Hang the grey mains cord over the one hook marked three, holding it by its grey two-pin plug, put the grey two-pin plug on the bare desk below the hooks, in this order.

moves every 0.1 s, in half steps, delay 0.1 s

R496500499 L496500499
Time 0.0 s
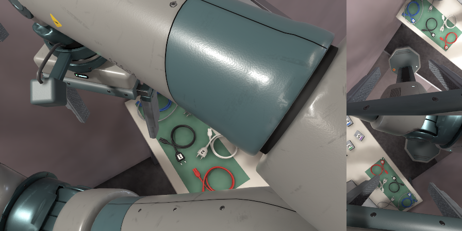C558 R472595302500600500403500525128e534536246 L426579341500600500597500475128e340508331

R496502499 L496502499
R496512499e507520504 L496512499e513514506
R497524497e508534502 L497526497e511528504
R497540497e508550502 L497542497e511544504
R497552497e507558504 L497554497e511554506
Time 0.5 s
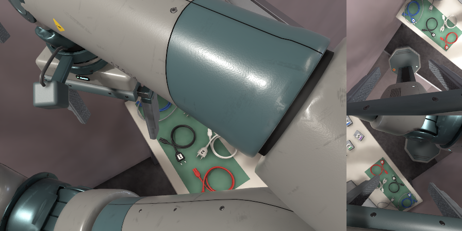C558 R472597302500600500403500525128e534537246 L426581342500600500597500475128e340510331

R496564499e509564505 L496564499e512558510
R496564499e509564505 L496564499e512560510
R496558499e507562504 L496558499e512558508
R496554499e508560502 L497554497e511556506
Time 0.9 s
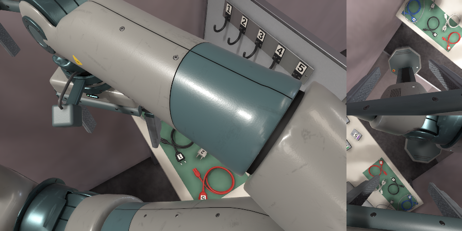C558 R472607302500600500403500525128e534546246 L426591342500600500597500475128e341518332

R497552497e508560502 L497552497e511556506
R497550497e506560502 L497550497e511556504
R499554497e507562504 L496554499e511558506
R498550499e505560504 L496552499e511556504
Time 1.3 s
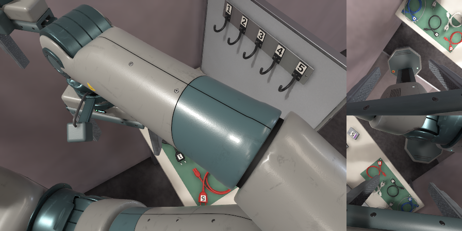C558 R472616301500600500403500525128e534555246 L426600341500600500597500475128e341527332

R496552499e507560504 L496552499e511556506
R496552499e505560504 L497552497e511556506
R497552497e507560504 L497552497e511556506
R497552497e505560504 L497552497e511556506
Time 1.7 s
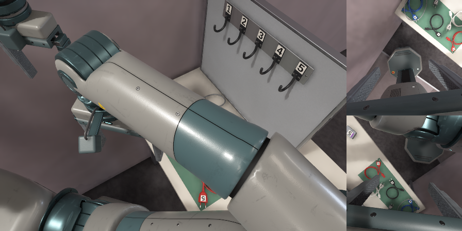C558 R472626302500600500403500525128e534567246 L426610341500600500597500475128e341539332

R496550499e505560504 L498552499e511556504
R496548499e505560504 L498550499e511556504
R496542499e504558501 L496542499e510556501
R498530499e504546501 L497530497e510544501
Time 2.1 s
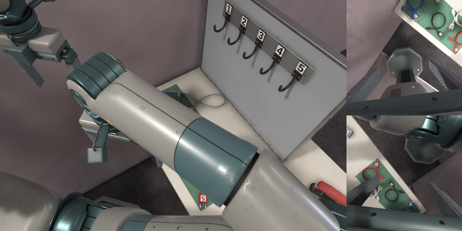C558 R472633302500600500403500525128e534573246 L426618341500600500597500475128e341545332

Re504530501 L497516497
hold
hold
hold
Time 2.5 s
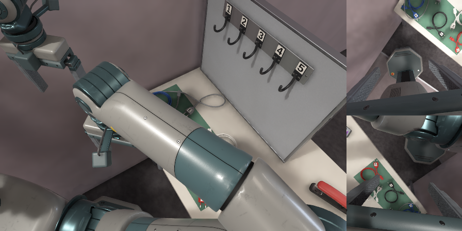C558 R472637302499600500403500525128e534578246 L426621341500600500597500475128e341551331

R510522528500536500493
R524544562500574500486
R535560587500602500500
R539564596501612498493
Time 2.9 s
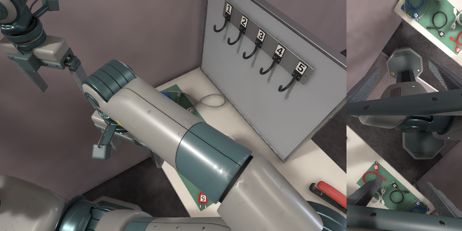C558 R474641307499600500412500547114e533578247 L426621341500600500597500475128e341551331

R539564596501614498500
R541566597501614498492e478472556
R541566597503614499500e494490572
R543566597503614497493e511510583
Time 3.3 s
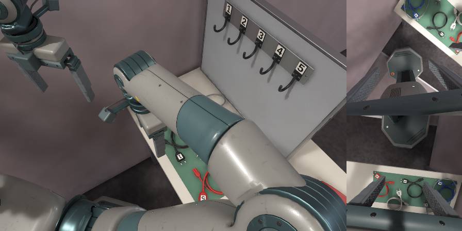C558 R481652324499600499459501591099e529572254 L426621341500600500597500475128e341551331

R541566597503614497500e523528591
R541566597503614499493e523532593
R540566599503612499500e523538593
R540566599503612499493e523544593
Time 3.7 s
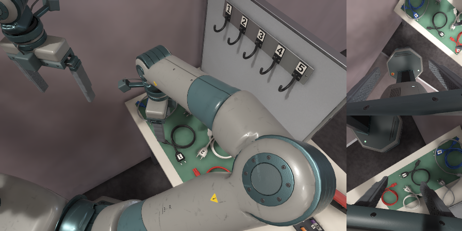C558 R488663340500600499523501597085e531574268 L426622341500600500597500475128e341551331

R539566601503614499500e525552594
R539566601503614499493e521554593
R542566599503614499500e520558590
R542566599503614499492e516560589
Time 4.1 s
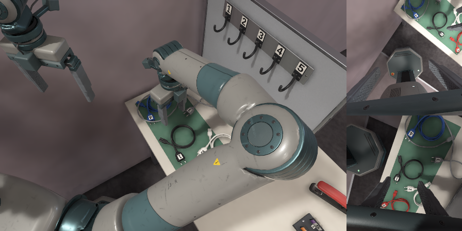C558 R495674357500600499577501563071e534581284 L426621341500600500597500475128e341551331

R541566601503614499500e516566587
R540566599503614499493e502556587
R539568596503614499500e492550584
R536568591503612497496e489550580
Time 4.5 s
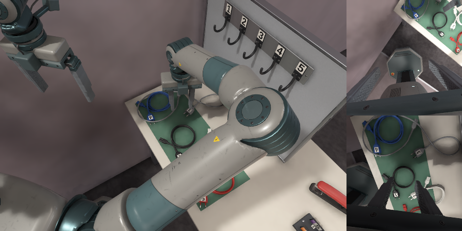C558 R503686373499600499600501503056e536590298 L426622341500600500597500475128e341550331

R534572586503602497500e487550580
R532580579503586499500
R529596568503570499500
R524604558503554499500
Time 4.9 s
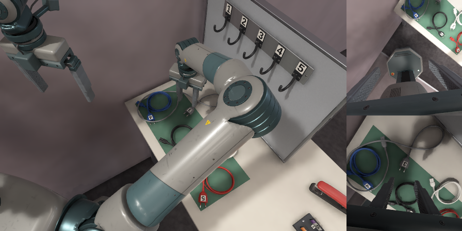C558 R509698387500600499586500449052e533597311 L426621341500600500597500475128e341550331

R513580538503534499500
hold
hold
hold
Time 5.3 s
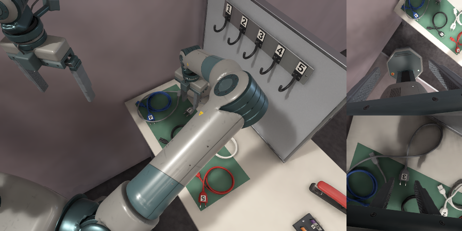C558 R511711394500600499574500433052e530604320 L426622342500600500597500475128e341550331

hold
hold
hold
hold
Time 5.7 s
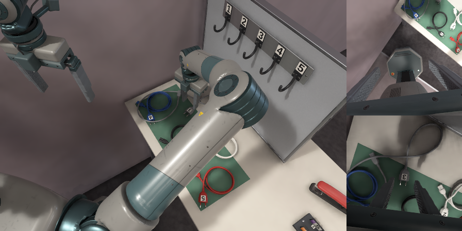C558 R511711394500600500574500433052e531604320 L426622341500600500597500475128e341550331

R497498497
hold
R496496499
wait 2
R497528497
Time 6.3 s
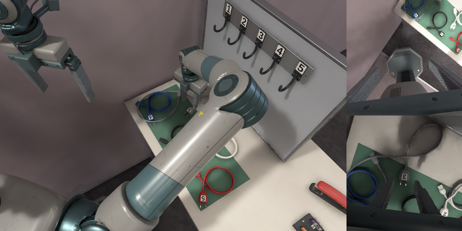C558 R511710394500600500574500433052e530603320 L426622341500600500597500475128e341550331

R497556497500502500500
R497574497e504548527
R497566497e505546523
R497548497
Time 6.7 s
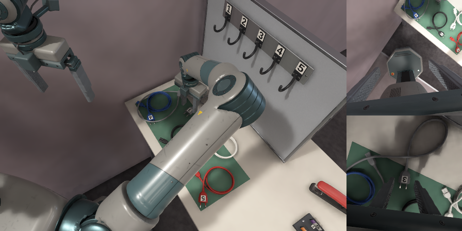C558 R511719394500600500574500433052e530607322 L426622341500600500597500475128e341550331

R497534497
R499524497
R498516499
R498508499
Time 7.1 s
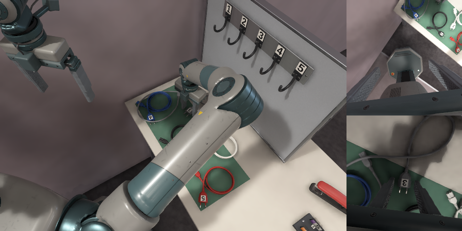C558 R511725393500600500574500433052e531611324 L426621341500600500597500475128e341551331

hold
hold
R498498499500500500460
R498498499500500500460
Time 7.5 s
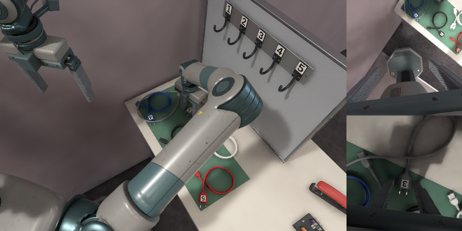C558 R511726393500600500574500432052e531611325 L426622341500600500597500475128e341551331

R498498499500500500460
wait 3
R492468491
R486438483501498498500
R483408476501494498500
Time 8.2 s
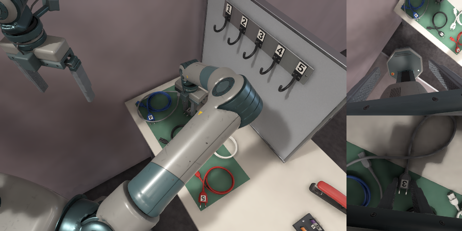C558 R511726393500600500574500433033e531611325 L426622341500600500597500475128e341551331

R481398469500490500500
R484388464500484500500e512454449
R487380460500480500500e516456442
R489374455498476499500
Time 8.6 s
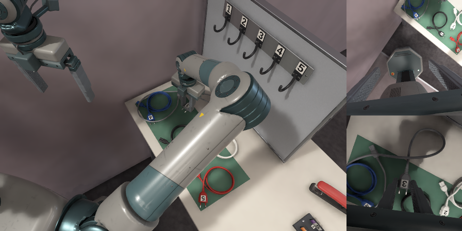C558 R508710389500600501577500436033e531601317 L426621341500600500597500475128e341551331

R490372453498476499500
R494370452498476499500
R498370453498476499500
R504370455500474500500e509470438
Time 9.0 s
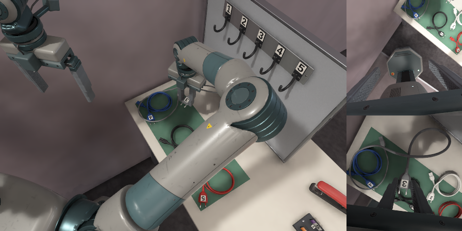C558 R507689382501600501585500447033e533592305 L426622341500600500597500475128e341550331

R508370456501474498500e509474440
R512372456501474496500e506476441
R518372457502476494500e503474444
R520372458504476495500
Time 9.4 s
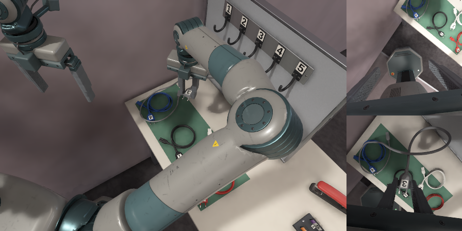C558 R508667375501600502592500461033e535586293 L426622341500600500597500475128e341551331

R523370461504476495500
R527372462504474495500
R532374464504474493500
R544378468504478493500e498488466
